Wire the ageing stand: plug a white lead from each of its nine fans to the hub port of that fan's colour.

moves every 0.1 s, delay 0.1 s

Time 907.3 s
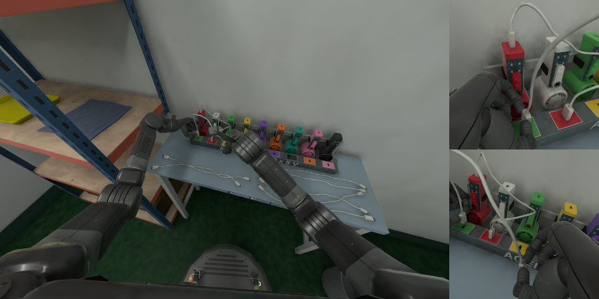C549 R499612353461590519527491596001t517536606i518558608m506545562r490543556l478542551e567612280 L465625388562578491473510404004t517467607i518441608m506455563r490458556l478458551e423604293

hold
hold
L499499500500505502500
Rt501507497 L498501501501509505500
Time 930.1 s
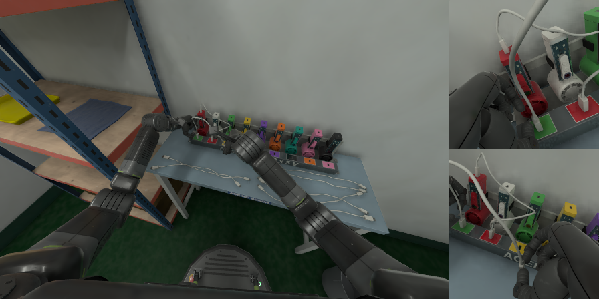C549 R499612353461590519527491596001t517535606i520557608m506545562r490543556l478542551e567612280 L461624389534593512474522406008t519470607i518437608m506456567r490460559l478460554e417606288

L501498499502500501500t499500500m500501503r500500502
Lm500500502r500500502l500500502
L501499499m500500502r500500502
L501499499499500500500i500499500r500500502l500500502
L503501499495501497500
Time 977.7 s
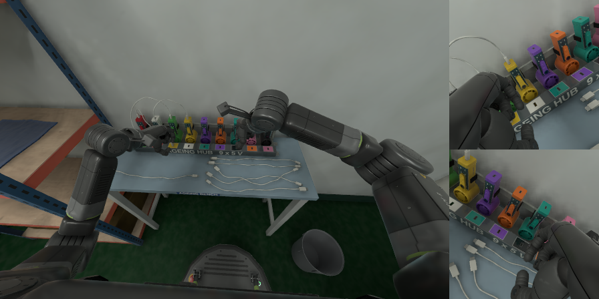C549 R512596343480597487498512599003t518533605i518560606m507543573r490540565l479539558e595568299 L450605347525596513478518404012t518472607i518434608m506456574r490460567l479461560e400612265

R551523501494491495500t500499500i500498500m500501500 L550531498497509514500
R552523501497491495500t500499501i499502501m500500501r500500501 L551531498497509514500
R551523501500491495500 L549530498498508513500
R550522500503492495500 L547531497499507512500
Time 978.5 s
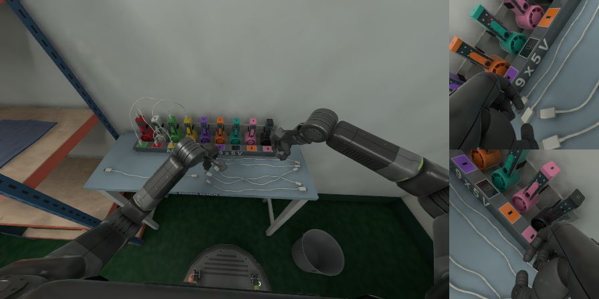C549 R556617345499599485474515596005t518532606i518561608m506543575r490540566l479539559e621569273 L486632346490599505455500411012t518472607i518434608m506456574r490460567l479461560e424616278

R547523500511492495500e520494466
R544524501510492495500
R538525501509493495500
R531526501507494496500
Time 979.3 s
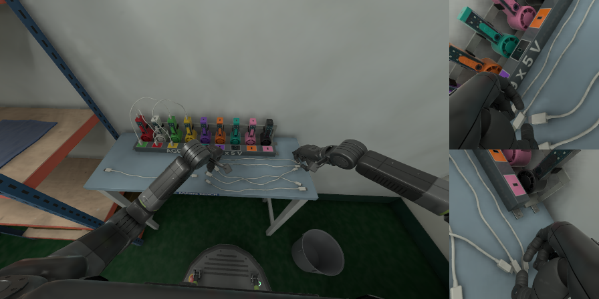C549 R582633347509599504459500591005t518532606i518561608m506543575r490540566l479539559e629568258 L487633346491599505455500411012t518472607i518434608m506456574r490460567l479461560e424616278

hold
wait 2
R497498500 L498499500
hold
hold
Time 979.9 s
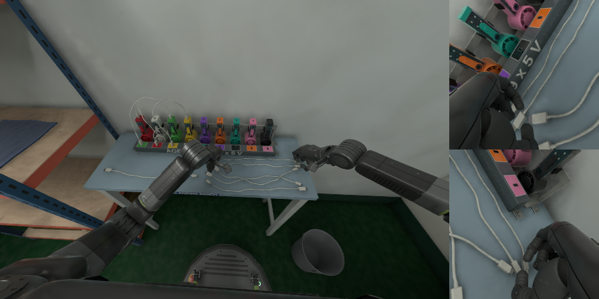C549 R581633347510599504459500591005t518532606i518561608m506543575r490540566l479539559e629568258 L487633346491599505455500411012t518472607i518434608m506456574r490460567l479461560e424616278

hold
hold
Re499506498
Re498513495
Re496519494
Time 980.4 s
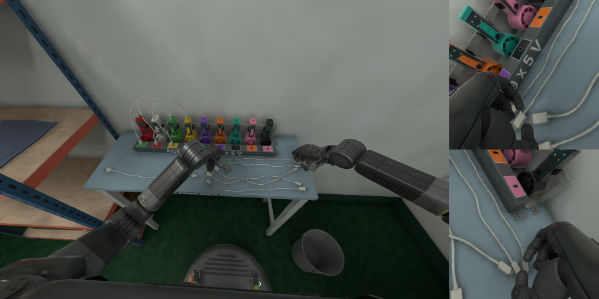C549 R581633347510599504459500591005t518532606i518561608m506543575r490540566l479539559e629569258 L487633346491599505455500411012t518472607i518434608m506456574r490460567l479461560e424616278

Re495521493
Re494522494
Re493523494
Re491524494
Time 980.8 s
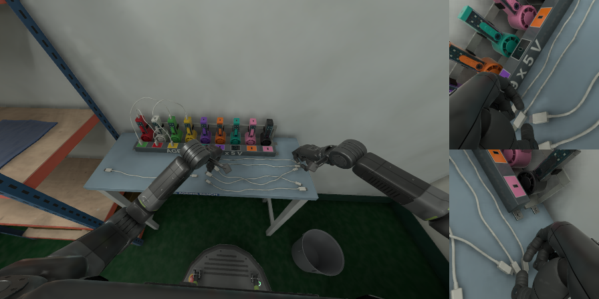C549 R581633347509599504459500591005t518532606i518561608m506543575r490540566l479539559e627577256 L487633346491599505455500411012t518472607i518434608m506456574r490460567l479461560e424616278

Re489525494
Re487526494
Re485528495 L499500499
Re483529496
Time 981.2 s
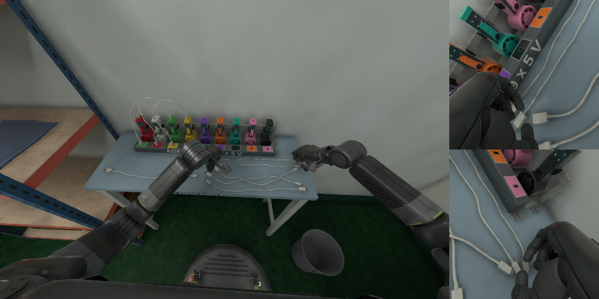C549 R581633347509599504459500591005t518532606i518561608m506543575r490540566l479539559e622588254 L487633346491599505455500411012t518472607i518434608m506456574r490460567l479461560e424616278

Re481530496
Re485522498
hold
hold
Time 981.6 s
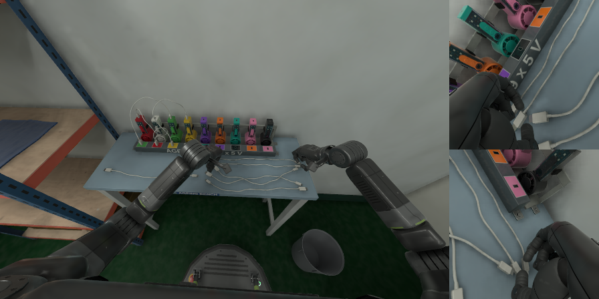C549 R581633347509599504459500591005t518532606i518561608m506543575r490540566l479539559e616598252 L487633346491599505455500411012t518472607i518434608m506456574r490460567l479461560e424616278

hold
R494510497
R489521495
R490525495
R495517498
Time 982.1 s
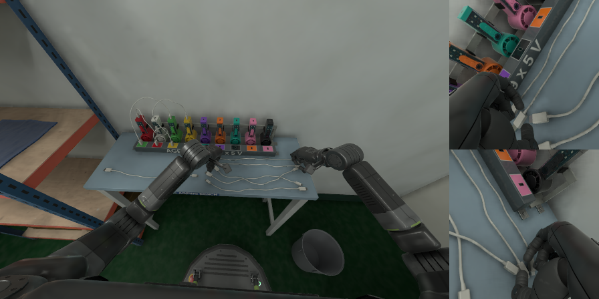C549 R579637346510599504459500591005t518532606i518561608m506543575r490540566l479539559e614600251 L487632346491599505455500411012t518472607i518434608m506456574r490460567l479461560e424616278

R498509499
R499503499
hold
R499502499
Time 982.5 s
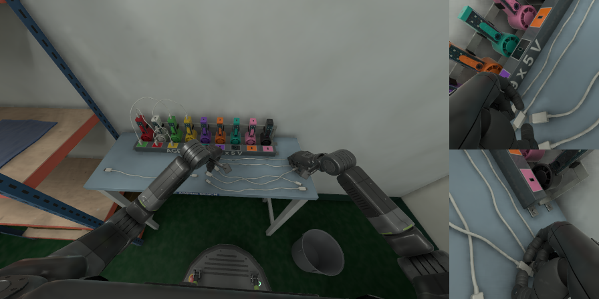C549 R578641346510599505459499591005t518532606i518561607m506543575r490540566l479539559e613602250 L487632346491599505455500411012t518472607i518434608m506456574r490460567l479461560e424616278

Rt500503500i500498501
Rt500505500i500496501
hold
Ri501496501
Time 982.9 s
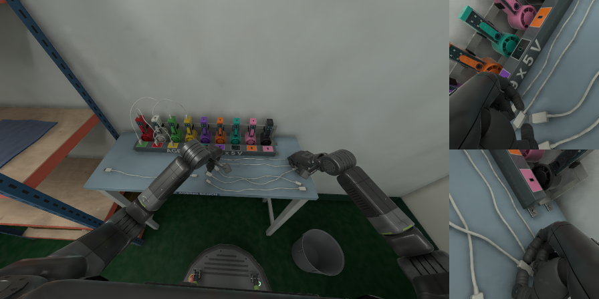C549 R578641346509599505459499591002t518534607i518560607m506543575r490540566l479539559e613602250 L487632346491599505455500411012t518472607i518434608m506456574r490460567l479461560e424616278

Rt500502498i501497498m500500499
Rt501509494i502490495m500500497r500500498l500500498
Rt502516489i503484490r500500497l501500497
Rt502517489i503483490m500500497
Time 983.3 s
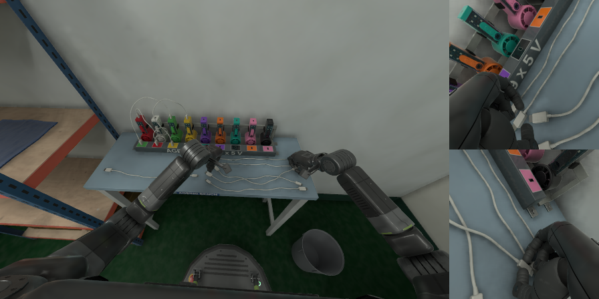C549 R578641346509599505459499591000t518536606i519559607m506543573r490540566l478539559e613602250 L487632346491599505455500411012t518472607i518434608m506456574r490460567l479461560e424616278

R499501498m500500497r500500497l501501497
R500497498m500500497r500500497
R500491498t502517489m500500497l500500498
R503484499m500500497r500500497l500500498
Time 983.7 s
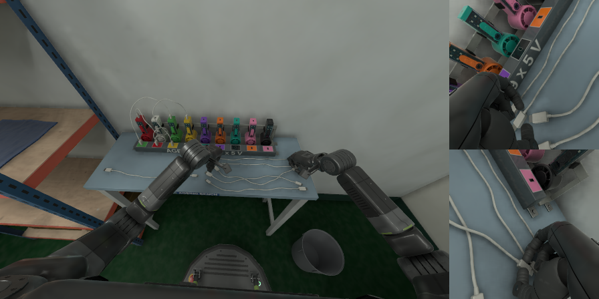C549 R578641346509599505459499591000t518536606i519558607m506543570r490540562l479540555e613602250 L487632346491599505455500411012t518472607i518434608m506456574r490460567l479461560e424616278

R506478500t501514492i502487493m500500497l500500498
R513479500t501509495i501491496m500500497r500501497l500501498
R518484499t501508495i501492496m500500497r500501497l500501498
R514491499l500501498
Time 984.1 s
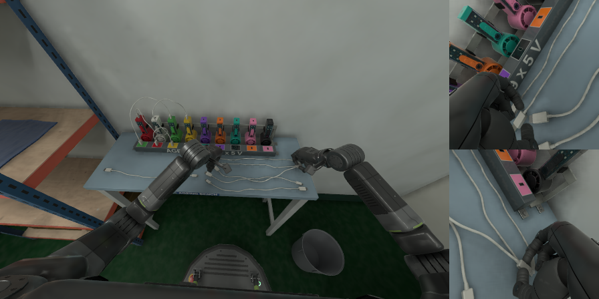C549 R581634345510599505459500591000t518536607i518558608m506543566r490540559l479540553e616599251 L487632346491599505455500411012t518472607i518434608m506456574r490460567l479461560e424616278

R506495500m500501498r500501499
hold
R499499500
Rm500501499r499501499l500501500
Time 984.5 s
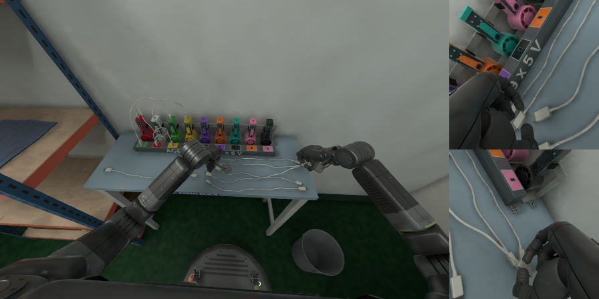C549 R585632345510599504459500591001t518536606i518558608m506544563r490541557l478541551e618596250 L487632346491599505455500411012t518472607i518434608m506456574r490460567l479461560e424616278

L502506499499498500500
L508517498499494500500
L510523498500493500500
L507522498500496500500
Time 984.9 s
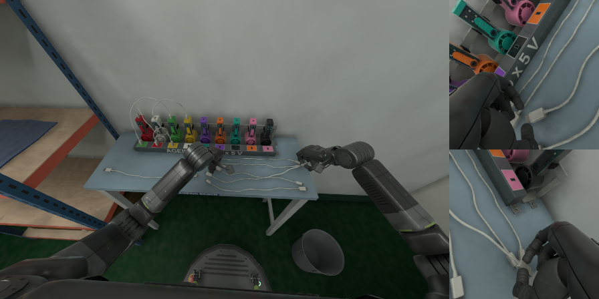C549 R585632345510599504459500591001t518536606i518558608m506545562r490542556l478542551e618597250 L489637346491599504459499409012t518472607i518434608m506456574r490460567l479461560e425617277

L501514499
L499507499
hold
hold
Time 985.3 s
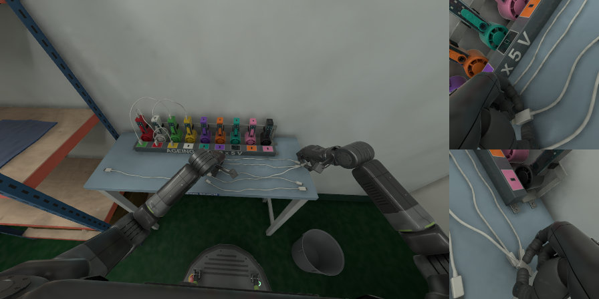C549 R585632345510599504459500591001t518536606i518558608m506545562r490542556l478542551e618597250 L490642346491599504461500408011t518472607i518435607m506456574r490460567l479461560e427619275

Lt500498500i500502501
Lt500496500i500504501
hold
Lt500496500i500505501
